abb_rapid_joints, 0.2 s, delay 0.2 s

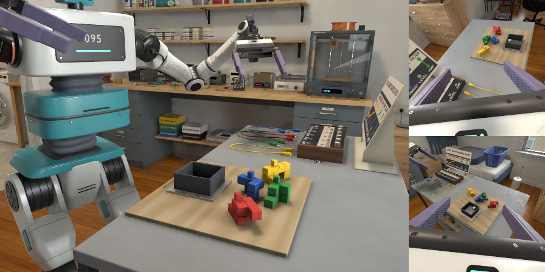R joints 37 47 17 139 -80 92 18, 370 -170 349, 53 73 -44, 76 -63 -14, 128. L joints -19 60 59 106 109 -89 139, 400 447 253, 63 -54 -56, -68 -73 -6, 128. Torso joints 317. Base. Camera 963 -465 336, -64 72 -27, 74 67 1
T_ROB_R: MoveAbsJ [37.0,47.4,17.4,139.3,-80.4,91.6,18.4], vmax, fine, tool0;
T_ROB_R: g_MoveTo 128.0;
T_ROB_L: MoveAbsJ [-18.5,60.3,59.3,106.4,108.6,-89.4,139.0], vmax, fine, tool0;
T_ROB_L: g_MoveTo 128.0;
Set_torso [316.5];
Set_base [0.0,0.0,0.0];

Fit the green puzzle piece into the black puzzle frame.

T_ROB_R: MoveAbsJ [37.0,47.5,17.8,139.6,-80.1,91.7,18.6], vmax, fine, tool0;
T_ROB_L: MoveAbsJ [-18.6,60.1,59.8,106.6,108.7,-89.8,139.1], vmax, fine, tool0;
Set_base [75.4,2.6,3.4];
